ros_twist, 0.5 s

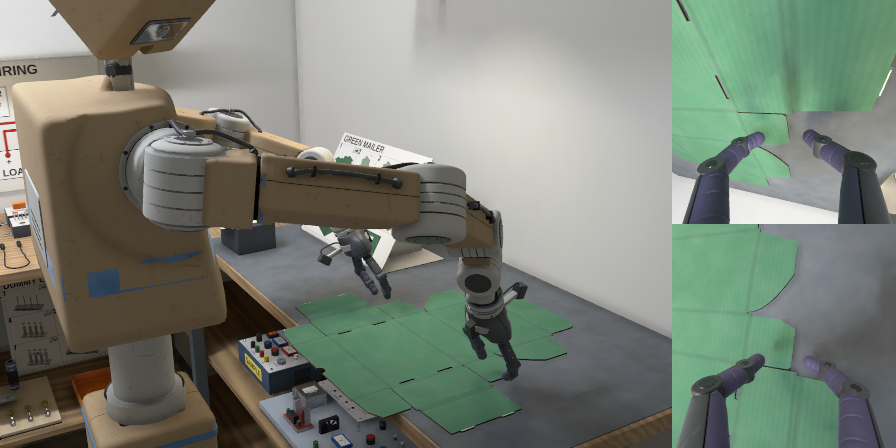R 563 -180 35, 36 25 -90, 11 -97 -22, 44, tips 0 -30 146, 0 30 147. L 552 194 36, 37 -23 -90, 6 97 -23, 44, tips 0 30 146, 0 -30 147. Base. Camera -185 -1086 659, 42 85 -30, 89 -45 -2

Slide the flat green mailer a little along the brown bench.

right_twist: {linear: {x: -0.001, y: 0.000, z: -0.027}, angular: {x: 0.00, y: 0.00, z: 0.00}}
right_gripper: {position: 0.044}
right_thumb: {thumb_x: 0.000, thumb_y: 0.000, thumb_z: 0.000}
right_index: {index_x: 0.000, index_y: 0.000, index_z: 0.000}
left_twist: {linear: {x: -0.001, y: 0.001, z: -0.025}, angular: {x: 0.00, y: 0.00, z: 0.00}}
left_gripper: {position: 0.044}
left_thumb: {thumb_x: 0.000, thumb_y: 0.000, thumb_z: 0.000}
left_index: {index_x: 0.000, index_y: 0.000, index_z: 0.000}
cmd_vel: {linear: {x: 0.000, y: 0.000}, angular: {z: 0.000}}
